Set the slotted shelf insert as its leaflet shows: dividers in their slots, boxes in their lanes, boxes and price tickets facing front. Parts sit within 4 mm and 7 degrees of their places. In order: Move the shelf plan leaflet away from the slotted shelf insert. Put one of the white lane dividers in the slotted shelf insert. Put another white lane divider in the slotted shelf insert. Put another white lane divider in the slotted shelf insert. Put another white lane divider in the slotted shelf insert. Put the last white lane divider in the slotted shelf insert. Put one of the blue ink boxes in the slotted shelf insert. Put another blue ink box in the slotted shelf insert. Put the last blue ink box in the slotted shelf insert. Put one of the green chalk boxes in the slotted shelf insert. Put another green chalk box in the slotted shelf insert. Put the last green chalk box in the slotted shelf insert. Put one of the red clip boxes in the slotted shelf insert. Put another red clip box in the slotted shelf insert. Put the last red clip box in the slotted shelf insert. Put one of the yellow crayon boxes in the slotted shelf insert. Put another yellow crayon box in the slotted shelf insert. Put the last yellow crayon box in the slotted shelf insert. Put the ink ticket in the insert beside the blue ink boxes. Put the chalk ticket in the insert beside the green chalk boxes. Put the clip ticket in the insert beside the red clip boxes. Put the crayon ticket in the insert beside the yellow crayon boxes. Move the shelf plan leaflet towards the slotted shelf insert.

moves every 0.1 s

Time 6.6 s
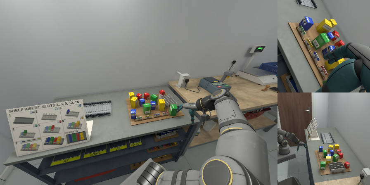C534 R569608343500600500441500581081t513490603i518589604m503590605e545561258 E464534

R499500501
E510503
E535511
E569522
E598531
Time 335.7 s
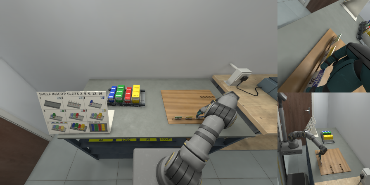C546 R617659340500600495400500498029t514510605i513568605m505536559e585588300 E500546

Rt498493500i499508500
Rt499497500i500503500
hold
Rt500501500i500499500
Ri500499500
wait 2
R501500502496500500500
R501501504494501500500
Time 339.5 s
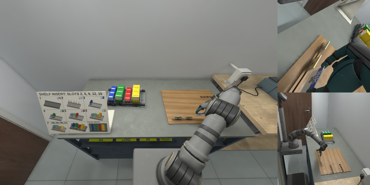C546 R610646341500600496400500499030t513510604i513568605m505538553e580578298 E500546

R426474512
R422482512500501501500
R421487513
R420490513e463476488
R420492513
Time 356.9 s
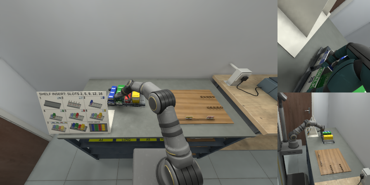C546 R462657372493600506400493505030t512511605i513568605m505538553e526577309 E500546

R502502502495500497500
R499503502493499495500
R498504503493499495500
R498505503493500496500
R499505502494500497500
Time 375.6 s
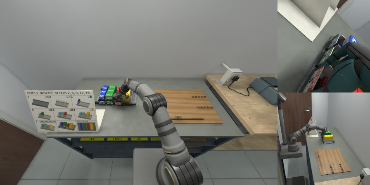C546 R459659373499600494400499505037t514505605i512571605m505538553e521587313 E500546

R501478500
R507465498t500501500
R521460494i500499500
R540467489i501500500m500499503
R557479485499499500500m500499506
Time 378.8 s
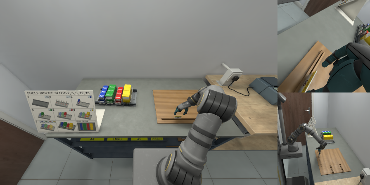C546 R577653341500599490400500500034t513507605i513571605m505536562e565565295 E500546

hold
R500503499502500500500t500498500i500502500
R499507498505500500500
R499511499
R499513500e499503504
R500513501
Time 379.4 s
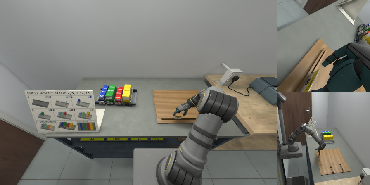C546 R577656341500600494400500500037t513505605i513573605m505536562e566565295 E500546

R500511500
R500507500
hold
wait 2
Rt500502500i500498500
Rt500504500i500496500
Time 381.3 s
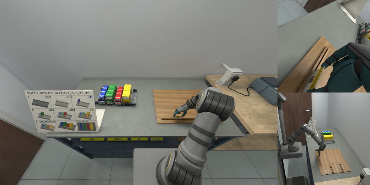C546 R577659341500600494400500500030t513509604i512568605m506537556e566566296 E500546

Rt500507500i501492499
R500500499502500500500t500511499i501489499m500500499
R501500498504500500500m500500498
Rt501513499i501488499
Rm500500498
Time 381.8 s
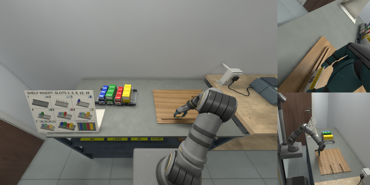C546 R577659340500600497400500500030t512510604i513567605m506537554e566565295 E500546

hold
hold
R498485501
R492472502
R471470508
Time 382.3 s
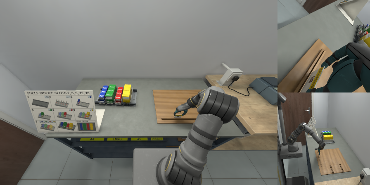C546 R575653341500600498400500500030t513510604i513568605m506537553e564563293 E500546

R449480514
R433489519501501500500
R428494520
R426496520
R426498521501501500500
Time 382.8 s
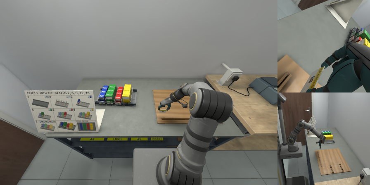C546 R545649349501600498400501501030t513510604i513568605m506537553e554558291 E500546

R426498521501502500500
R426499521
R426500521501502501500
R426501521
R426501521
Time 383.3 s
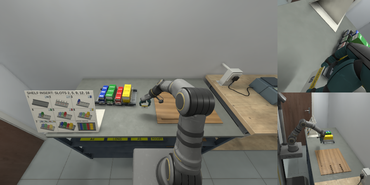C546 R511649359501600499400501503030t513510604i513568605m506537553e546560295 E500546

R427502521501501501500
R428503520e471517519
R431505519502502501500
R441507517
R455509513
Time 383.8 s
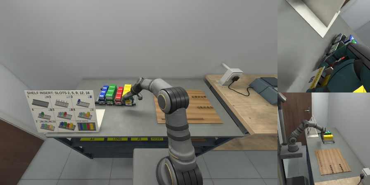C546 R480651367500600500400500505030t513510604i513568605m506537553e534568303 E500546

R475507508
R490504504
hold
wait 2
R501499501
hold
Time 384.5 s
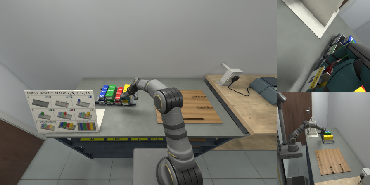C546 R476653368500600501400500505030t513510604i512568605m506537553e530571305 E500546

R502501502502500501500
R503503502503500503500
R504504503504500504500
R504504504505500505500
R503505504505500505500
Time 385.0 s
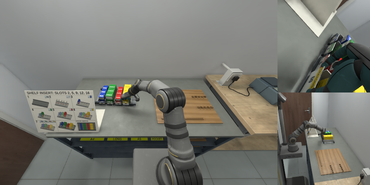C546 R476655370495600506400494505030t513510604i513568605m506537553e533571306 E500546

R503504505504501504500
R502503505
R502501506501500501500
R501502505499500501500
R502504503
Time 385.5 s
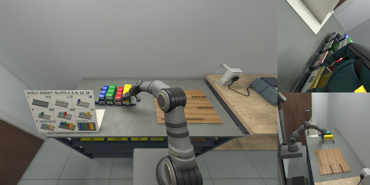C546 R477656372492599508401491505030t513510604i513568605m506537553e534572307 E500546

R503503501498500500500
R503502500497500499500
R501502501495500497500
R499503502493500495500
R498503503493500495500
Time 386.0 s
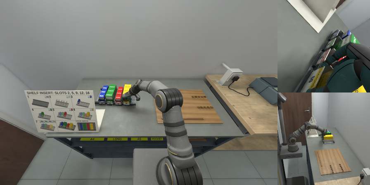C546 R477658372496600501400496506030t513510604i512568605m506537553e532575309 E500546

R498505503493500496500
R499505502494500497500
R500504501496500498500
hold
hold
hold
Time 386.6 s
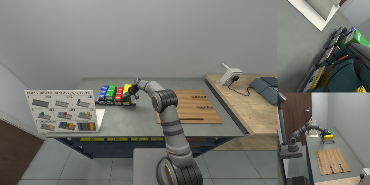C546 R477659373499600494400500506030t513510604i512568605m506537553e530579311 E500546

hold
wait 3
Rt500506500i500494500
Rt501500500i500499500
Rt500499500i500501500
Rt500499500i500502500
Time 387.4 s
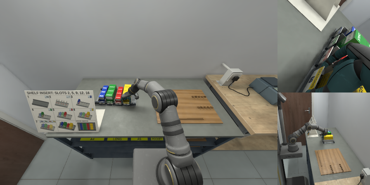C546 R477659373499600495400500506032t513509605i512569606m506537553e530579311 E500546

Rt500498500i500502500
hold
hold
hold
R501484500
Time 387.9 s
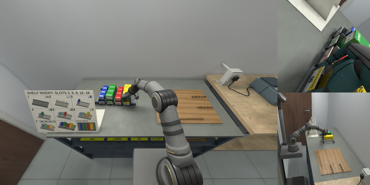C546 R477659373499600494400500506034t513507605i512571606m506537553e530579311 E500546

R501468500
R502448500500502499500
R503438499499505498500
R505432497499514496500m500500501
R507433495499522493500m500499505
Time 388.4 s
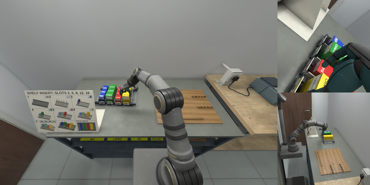C546 R478635372502600494401503517034t513507605i512571606m506537554e530570304 E500546

R509441494498529491500m500500505
R510450493497532490500m500500505
R510458494497533490500m500500505
R510463494496534490500
R511468494495534491500
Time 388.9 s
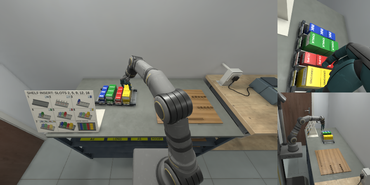C546 R482614369513598485423519561034t513507605i512571606m506536562e528559290 E500546

R511471494494534492500
R511473495493534492500
R511476495492534493500
R512479495491534494500
R513482495491533495500
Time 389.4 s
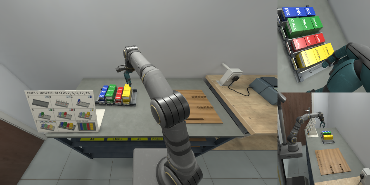C546 R487602366510594467467534588034t513507605i512571606m505536562e525558287 E500546

R513486495490533496500
R512491495491531497500
R508496496493521498500
R504498498497510499500
R502500500
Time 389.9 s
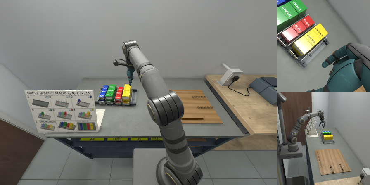C546 R490599364500590456499544590034t513507605i512571606m505536562e523560290 E500546

hold
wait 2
Rt500499500i501503500m500500504
Rt500493500i503509500m499502518
Rt500487500i504512500m498519536
Rt500485499i505515499m499547538
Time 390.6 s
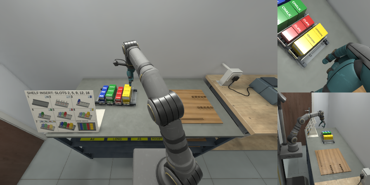C546 R490599364501590456499544590053t513498605i515581606m504544590e523560290 E500546

Rt500489498i505510498m501546524
Rm502532508
Rm501516500
Ri501501500
hold
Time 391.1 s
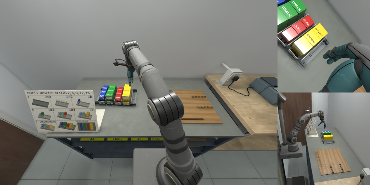C546 R490599364501590456499544590081t513490603i520589604m505588606e523560290 E500546

hold
B500501500
B500506500
B499514500
B498524500
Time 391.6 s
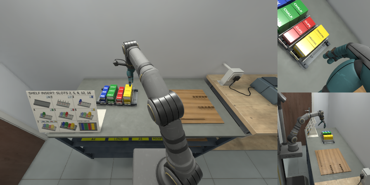C546 R490599364500590456499544590081t513490603i520589604m505589605e523560289 E500546

B498534500
B498542499
B497549499
B497555499
B497561500
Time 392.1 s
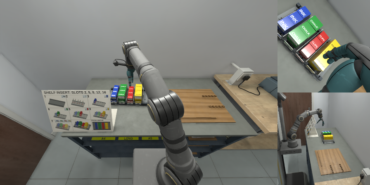C546 R490599364500590456499544590081t513490603i520589604m505589605e525560290 E500546

B496566500
B496569499
B496571499
B496571499
B496570499
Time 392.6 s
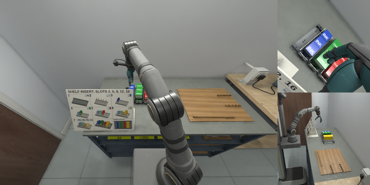C546 R490599364501590456499544590081t513490603i520589604m505589605e526560290 E500546

B496568500
B496565500
B497561499
B497555499
B497548500
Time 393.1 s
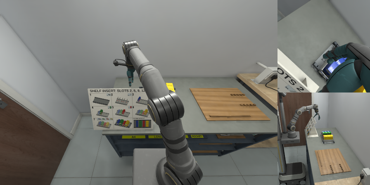C546 R491599364501590456499544590081t513490603i520589604m505589605e526560290 E500546

B497541500
B498533500
B499523499
B500514499
hold
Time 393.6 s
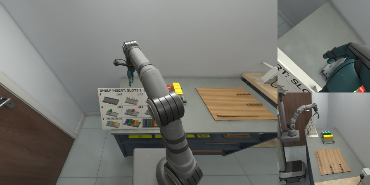C546 R491599364501590456499544590081t513490603i520589604m505589605e523560289 E500546

hold
hold
hold
hold
hold
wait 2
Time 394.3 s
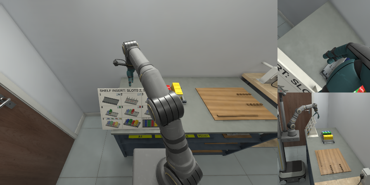C546 R490599364501590456499544590081t513490603i520589604m505589605e522560290 E500546

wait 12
R501498498t500511502i500491501m500495500
R501497496500499500500t500517502i500486501m500489500
R501497496t500516501i500486501m500489500
Rt500511500i500488500m500489500
Rt500510500i500488500m500488500
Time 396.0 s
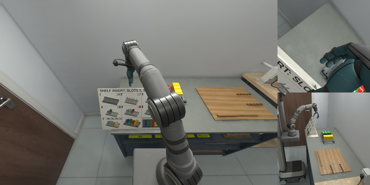C546 R490599363501590456499544590056t513507605i520573606m505577605e523560289 E500546

Rt500513500i500489500m500488500
Rt500508500i500489500m500488500
Ri500495500m500489500
Rt500503500i500496500m500494500
Rt500503500m500496500
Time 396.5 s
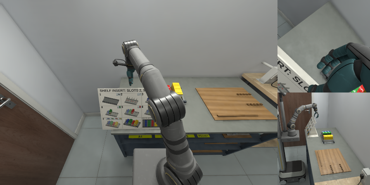C546 R490599363501590456499544590031t513517605i520560606m505560606e523560289 E500546

Rt500504499i500496499m500499499
R501500500t500502500i500499500m500499500
R502500499
hold
R502500499
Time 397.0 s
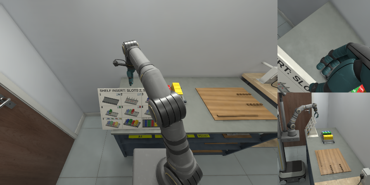C546 R491599362501590456499544590026t513520605i520558606m505559606e523559288 E500546

R501506496
R501515491
R501522487
R501525485
R501519489
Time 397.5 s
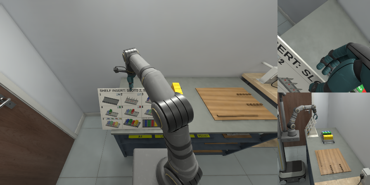C546 R491607358501590456499544590026t513520605i520558606m505559606e525556284 E500546

R501510494
R501503498
hold
hold
Rt500502500i500498500m500498500
Rt500506500i500494500m500495500
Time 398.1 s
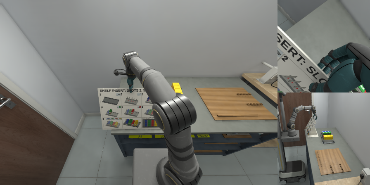C546 R491608357501590456499544590024t513521605i520557606m505558606e525556282 E500546

Rm501495500
Rt500505500i500494500m501494500
Rt500505500i500494500m500494500
Rt500505500i500494500m500494500
Rt500505500i500494500m500494500
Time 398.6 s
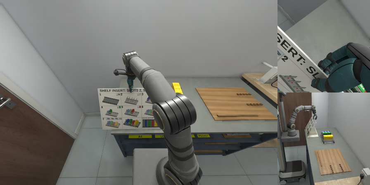C546 R491608357501590456499544590007t513529605i520548606m505549606e525556282 E500546

Rt500506500i500493500m500494500
Rt500506500m500494500
Rt500503499i500497499m500498499
Rt501512495i498493497m499495497
Rt503524488i496488494m499490493
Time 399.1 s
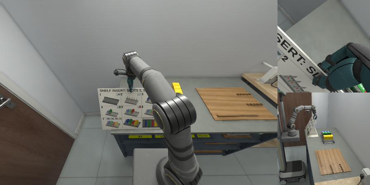C546 R491608357501590456499544590000t513533605i520544606m505544605e525556282 E500546

Rt504532482i495484492m498485491
Rm498486491
Ri496483492m497485491
R501498498501500501500
R501496495502500501500
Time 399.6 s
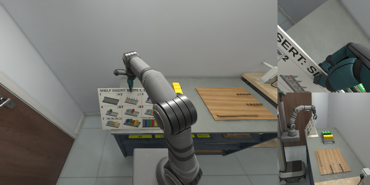C546 R491608356501590457498543590000t512534604i520544606m505544605e526555281 E500546

R501493489505500501500
R501491484507500500500
R501488478509500500500
R502487474510500500500
R502486472511500500500
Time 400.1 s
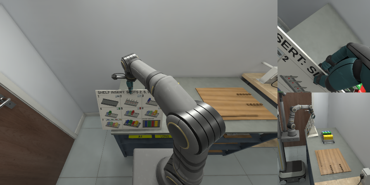C546 R491604348500595469498531595000t512534604i519543606m505544605e532551271 E500546

R502487471512500500500
R501489472511500500500
R501491474510500500500
R501493480508500500500
R501495486505500500500
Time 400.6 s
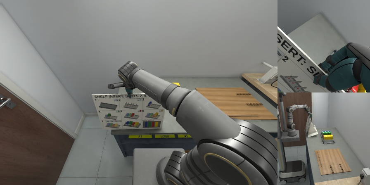C546 R491600337500599485498515599000t512534604i519543606m505544605e544548259 E500546

R501493492503500500500
R501491496
R510490500
R523491502
R534494502
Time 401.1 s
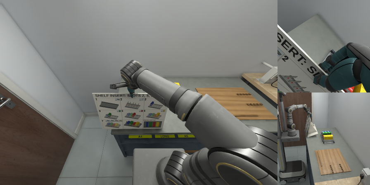C546 R496597336500599487498513599000t512534604i519543606m505544605e548548256 E500546

R538496502
R538498502
R538499503
R538501502e517504490
R537502502
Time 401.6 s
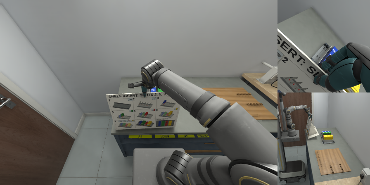C546 R513597336499599487498513599000t512534604i519543606m505544605e555550250 E500546

R528502501
R515501501499499499500
R505500501
hold
hold
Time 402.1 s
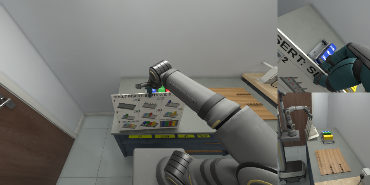C546 R518598337500599486497514599000t512534604i519543606m505544605e558551248 E500546

R500503501500501500500
R500507501500502500500
R500507504499502500500
R501505508498501500500
R501503515495500500500
